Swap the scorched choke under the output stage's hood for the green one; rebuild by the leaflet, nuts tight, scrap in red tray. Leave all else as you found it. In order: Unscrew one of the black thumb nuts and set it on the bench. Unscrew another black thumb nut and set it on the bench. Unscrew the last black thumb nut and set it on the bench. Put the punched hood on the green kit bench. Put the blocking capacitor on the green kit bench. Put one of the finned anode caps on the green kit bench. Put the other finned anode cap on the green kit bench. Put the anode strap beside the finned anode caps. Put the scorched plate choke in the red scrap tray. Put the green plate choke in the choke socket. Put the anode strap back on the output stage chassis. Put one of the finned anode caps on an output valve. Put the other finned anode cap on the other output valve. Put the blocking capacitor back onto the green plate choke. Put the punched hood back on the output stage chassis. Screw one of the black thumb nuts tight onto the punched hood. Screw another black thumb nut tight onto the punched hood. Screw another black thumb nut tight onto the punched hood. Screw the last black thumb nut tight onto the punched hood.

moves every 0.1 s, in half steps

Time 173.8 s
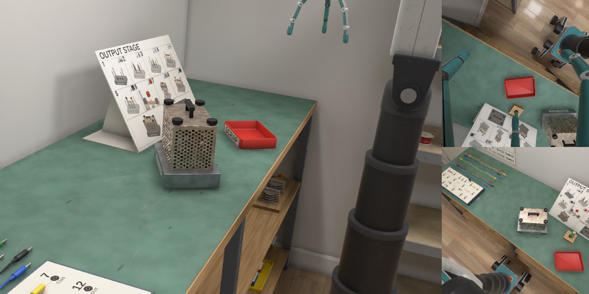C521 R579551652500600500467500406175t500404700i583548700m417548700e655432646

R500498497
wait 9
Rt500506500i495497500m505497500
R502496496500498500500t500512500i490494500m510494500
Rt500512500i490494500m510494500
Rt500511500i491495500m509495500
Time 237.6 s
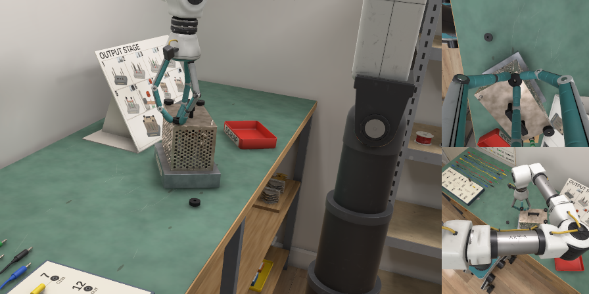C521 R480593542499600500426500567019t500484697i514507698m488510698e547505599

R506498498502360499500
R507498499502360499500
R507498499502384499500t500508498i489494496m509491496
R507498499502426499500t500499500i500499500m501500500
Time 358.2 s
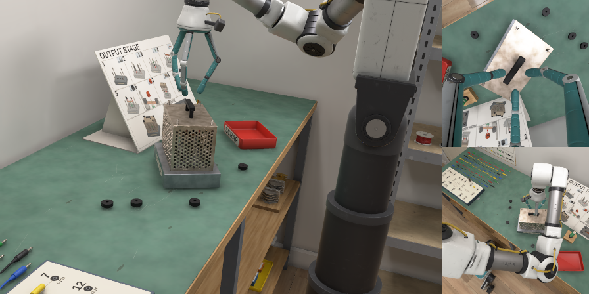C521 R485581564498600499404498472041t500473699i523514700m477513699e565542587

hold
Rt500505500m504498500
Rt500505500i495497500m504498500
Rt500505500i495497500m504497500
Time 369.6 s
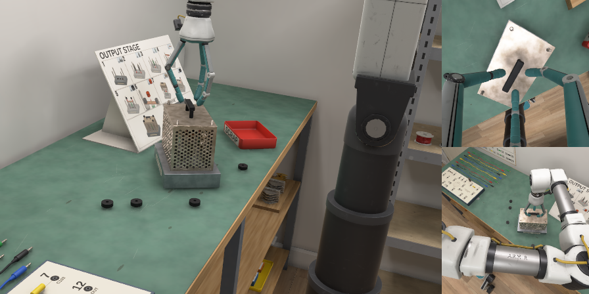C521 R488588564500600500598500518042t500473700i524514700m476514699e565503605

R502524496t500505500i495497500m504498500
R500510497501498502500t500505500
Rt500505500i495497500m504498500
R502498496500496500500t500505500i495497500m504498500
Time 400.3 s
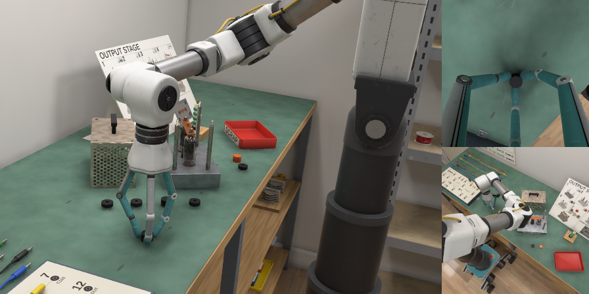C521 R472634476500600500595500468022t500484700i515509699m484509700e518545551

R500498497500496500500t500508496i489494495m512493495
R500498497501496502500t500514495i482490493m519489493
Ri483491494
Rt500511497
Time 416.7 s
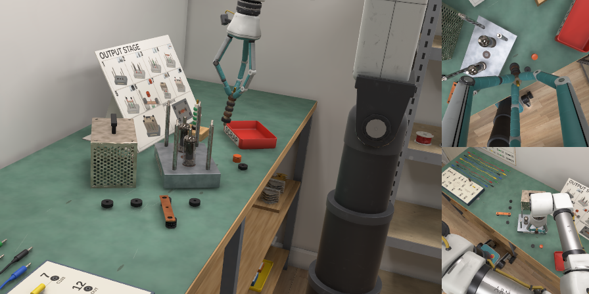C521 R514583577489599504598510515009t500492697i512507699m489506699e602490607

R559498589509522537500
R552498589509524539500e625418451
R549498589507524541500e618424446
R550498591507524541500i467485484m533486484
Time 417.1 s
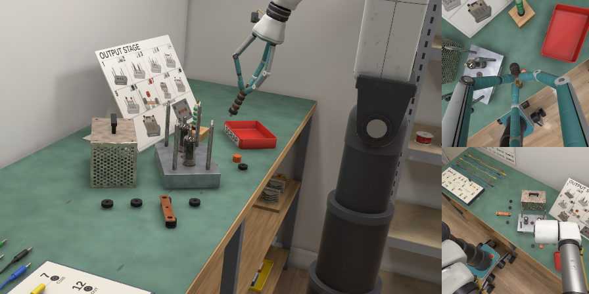C521 R522583593469594512595531503009t500492697i512507699m489506699e623476600

R550500591504522540500
R550504591503522542500
R550512591503520542500
R548522592501520543500
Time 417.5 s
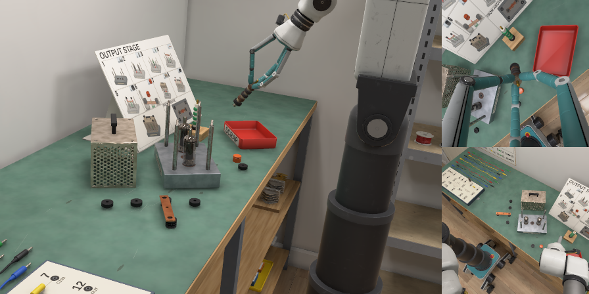C521 R530584609450585519585552492009t500493697i512507699m489506699e636467591

R547538590501520543500
R547558590501520543500
R542576584500518541500
R539592571500514538500i467485484m534486483
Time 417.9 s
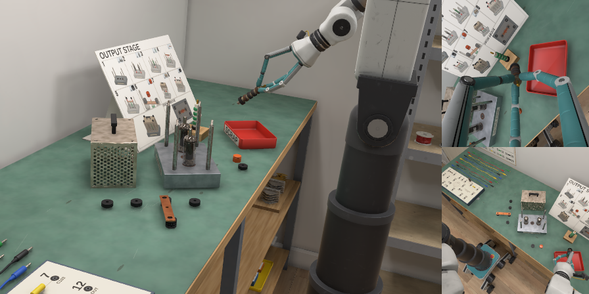C521 R537592626434570526568571483009t500493697i511508699m489506699e635467592

R531592557499510531500
R524576542500508523500
R514550527500504516500
hold
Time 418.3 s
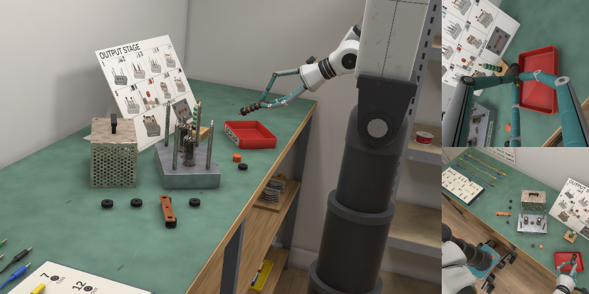C521 R541605635425560528556580479009t500493697i511508699m489506699e626478599

R501506502
R499498498503502500500t500517494m535487483
hold
hold
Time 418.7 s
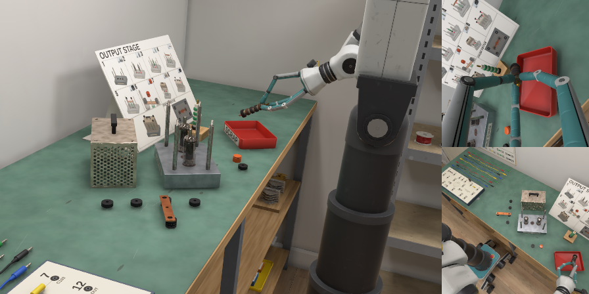C521 R541606636424558529555581480009t500493697i512508699m490507699e624479599

hold
hold
R496514495
R493532495
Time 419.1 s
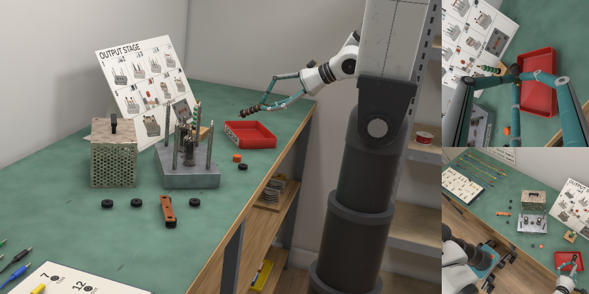C521 R541607636424558529555581480009t500493697i512508699m490507699e624480600

R488552494
R486558496
R486554496
R492544496
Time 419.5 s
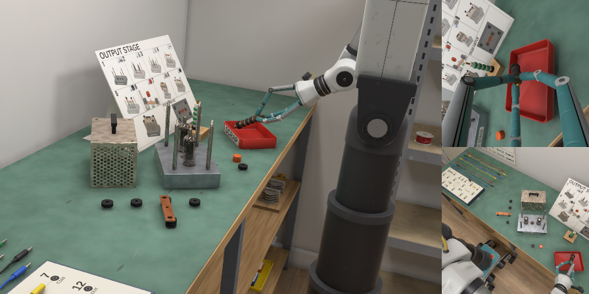C521 R539617635424558529555581480009t500493698i512508699m490507699e617487603

R496534495t500515494i466486484m535487483
R499526496
R500516497
R500506497
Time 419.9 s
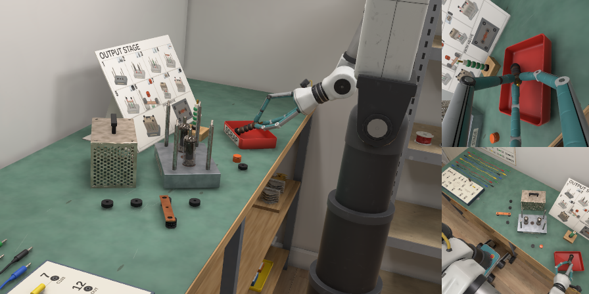C521 R538622635424558529555581480009t500493697i512508699m490507699e613492604

hold
hold
hold
Rt500507497i482493493m519494493
R500498497502498499500t500499500i500500501m500500501
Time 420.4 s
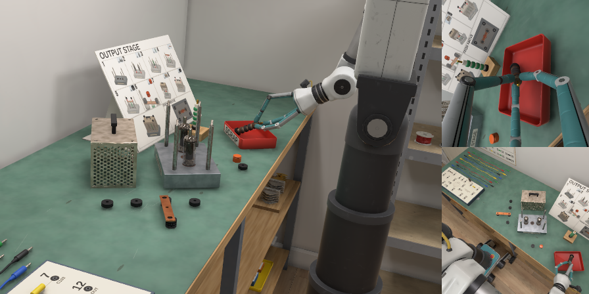C521 R538622635424558529555581480010t500493697i512508699m490507699e613492604

Ri501500500m499500500
R500496497503498500500t500499500i501500500m498501500
R500496497503498500500t500498500i501501499
R502492496504498499500t500497500i502501499m498501499
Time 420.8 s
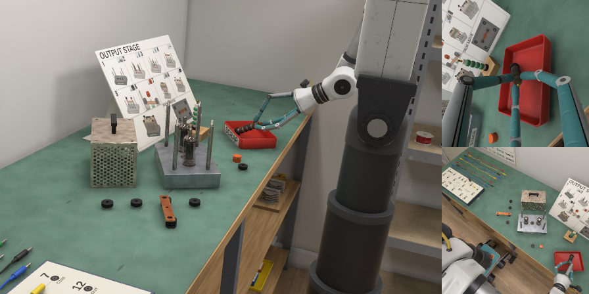C521 R538622635424558529555581481015t500491698i514509700m487508700e613492604

R508476494502500499500t500491501i506503500m495503500
R514454492t500491501m495503500
R510434490496500495500t500492501i504501500m496502500
R497426487497498487500t500496501i500499500e559440478
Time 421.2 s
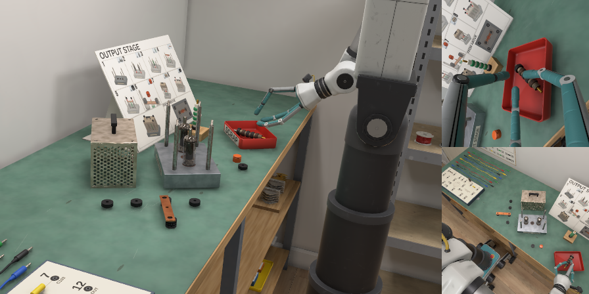C521 R540616635425559529556581481029t500481699i519512699m482511700e617487602

R467432491498492476500e554448477
R447444494501488469500e527458486
R446460497502488470500
R460474499502492478500
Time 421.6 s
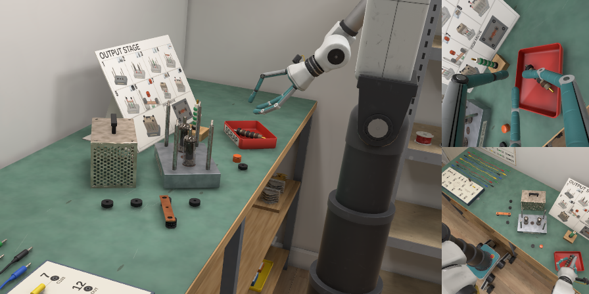C521 R534607634433570525568571484030t500479699i518511699m482511699e624478599

R473482499502494483500
R480486498502496486500
R479490496501496489500
R479490496501496489500
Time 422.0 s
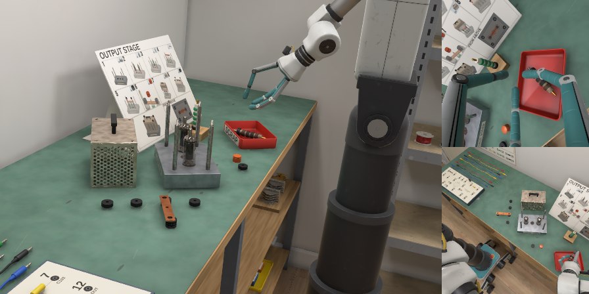C521 R530605635439575524575565487030t500479699i518511699m482511699e620474601

R481488495501496489500
R481488492501496489500
R479486494501496489500
R479488494500494487500
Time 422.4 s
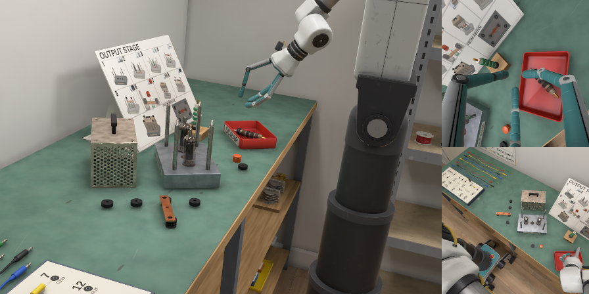C521 R527603635443579522579560489030t500479699i518511699m482511699e612468603

R478488495500494487500
R474490493500494487500
R474490493500494487500
R475488494500494487500
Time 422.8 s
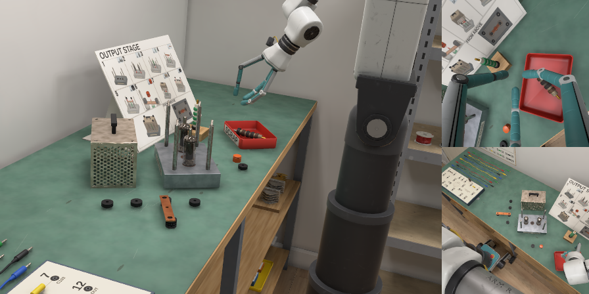C521 R523602635448583521584554491030t500479699i518511699m482511699e598461605

R472486494499492486500
R461484496499488480500e324442480
R446482497497484474500e273440457
R431482497496482467500e233454427
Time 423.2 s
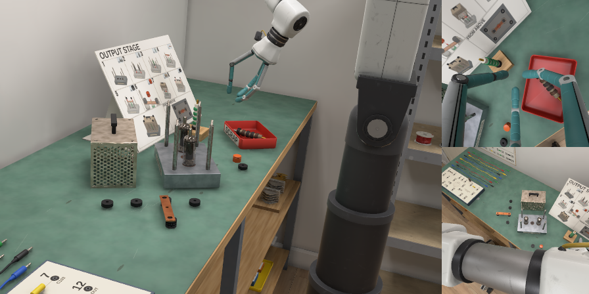C521 R518600635456588517589545496030t500479699i518511699m482511699e573451602

R421486494494480461500e225480401
R426490491494480461500e284504407
R438494493495482468500e370516438
R456494500495486478500e443520474
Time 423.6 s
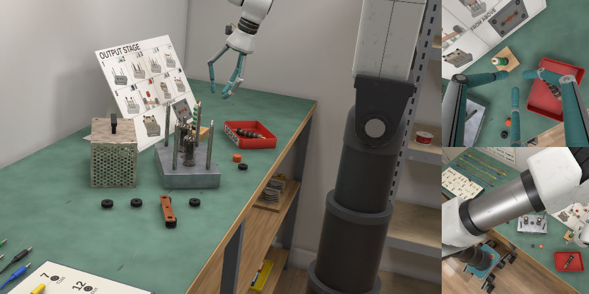C521 R506599634474596509597525506030t500479699i518511699m482511699e536448588

R477496506497492487500e481518495
R491496505e494514502
Re499512506
hold
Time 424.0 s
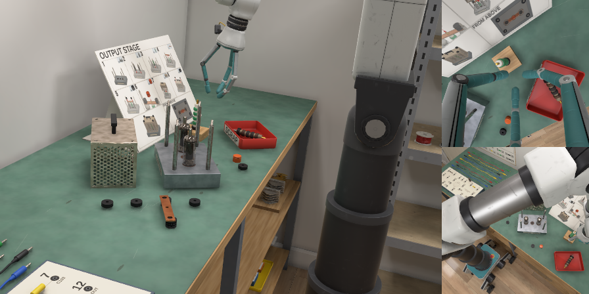C521 R503600635480598506598520510030t500479699i518511699m482511699e533449587

R500494497501500502500
hold
hold
hold
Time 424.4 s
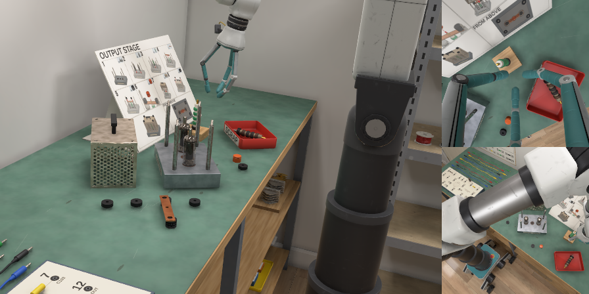C521 R503599635479598507597520510030t500479699i518511699m482511699e533449587

R502494499501500502500
R504488505503500503500
R504480512505502506500
R506470521508502509500
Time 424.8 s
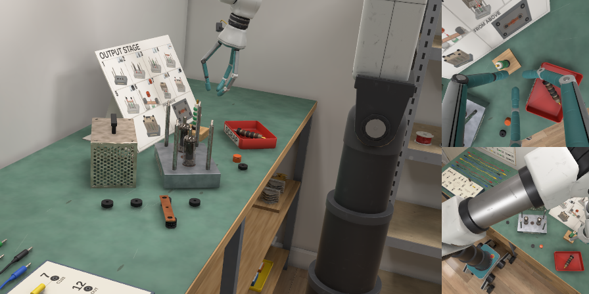C521 R503598636477597509597522510030t500479699i518511699m482511699e535448587

R509462527510504512500
R512454531511504514500
R516448536514506517500
R519442539515506519500
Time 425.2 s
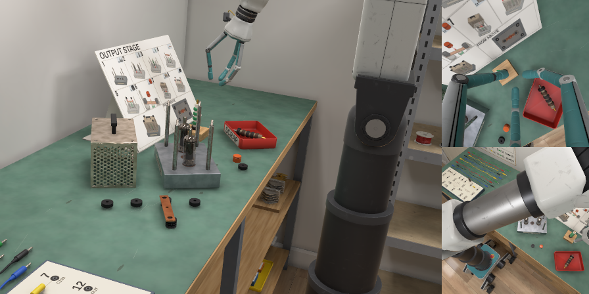C521 R504590643469594516595530509030t500479699i518511699m482511699e543443589

R524442540518508519500
R531440539518510519500
R535442534521510519500
R538446528521512519500
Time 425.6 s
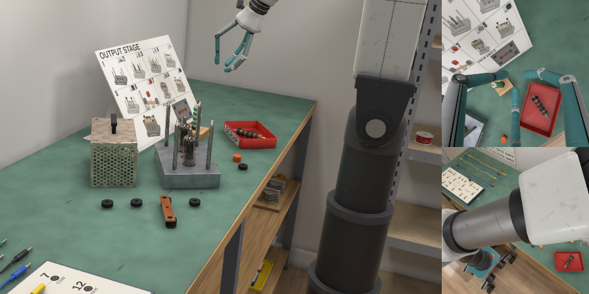C521 R509580651460588528592539507030t500479699i518511699m482511699e558436592

R539452520519512518500e610492522
R540460511518512516500
R538468500516512513500
R537478485512512511500e616522520
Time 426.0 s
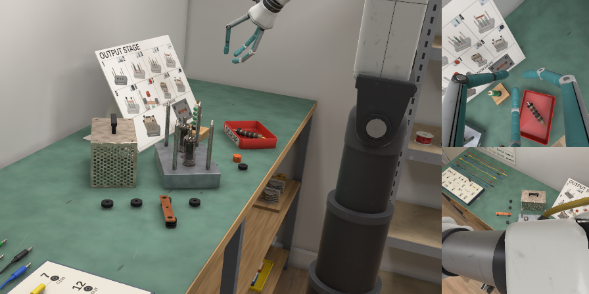C521 R515573654455580540588547506030t500479699i518511699m482511699e577435595

R531486472510512510500e615532518
R524496460508510507500e612544518
R516504446e601552517
R504508435503504503500e591560517
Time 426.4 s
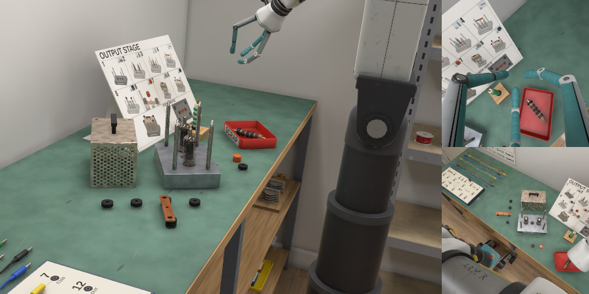C521 R519573648455577545587550503030t500479699i518511699m482511699e596440597

R494512423498500501500e579566516
R484512413497498500500e571572515
R476512404495494497500e560572514
R470508399495490497500e548574512
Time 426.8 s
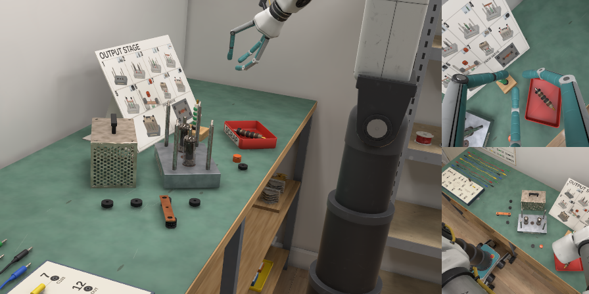C521 R516575633454578543587549503030t500479699i518511699m482511699e609451599

R464506395493486495500e536572512
R463502396493484495500e527568511
R461498398493482495500e517564512
R462494402496480495500e509558511
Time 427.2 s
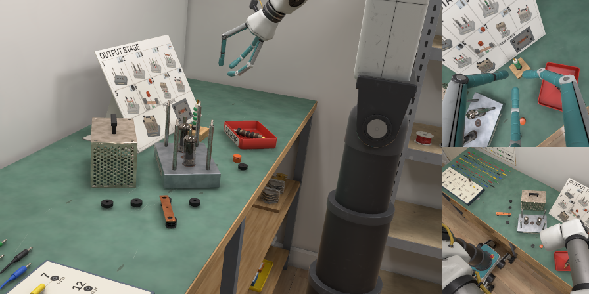C521 R509576616453581536588547510030t500479699i518511699m482511699e614463601

R465490405496480495500e508550509
R469488414496480495500e501544507
R473486425497482497500e499536506
R479486435497484497500e498528504
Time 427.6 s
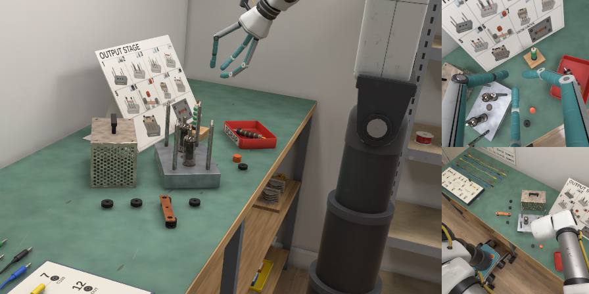C521 R504574602451582529587545519030t500479699i518511699m482511699e615472603

R483490447497486497500
R487490459499490498500
R492492471499492498500
R496494483500496500500
